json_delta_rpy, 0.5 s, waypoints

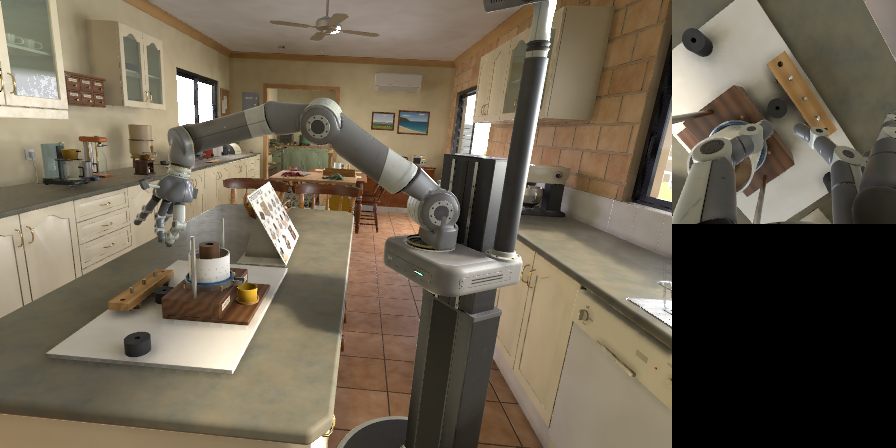R 728 -348 1101, 25 7 -97, 35 -94 2, 26, tips 0 -27 175, 30 125 156, 0 23 177, -30 121 161. Base. Camera 793 796 1426, -46 -85 -24, -89 46 5

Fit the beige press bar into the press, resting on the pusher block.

{"arm": {"position": {"x": 56.8, "y": -35.4, "z": -76.8}, "rotation": {"roll": 0.0, "pitch": -5.3, "yaw": -5.9}, "grip": 0.16, "thumb": {"thumb_x": 0.0, "thumb_y": 2.5, "thumb_z": 0.4}, "index": {"index_x": 0.0, "index_y": -0.7, "index_z": 0.4}, "middle": {"middle_x": 0.0, "middle_y": -0.3, "middle_z": 0.5}, "ring": {"ring_x": 0.0, "ring_y": 4.1, "ring_z": -3.7}}, "base": {"forward": 0.5, "left": 0.0, "turn_left": 0.0}}
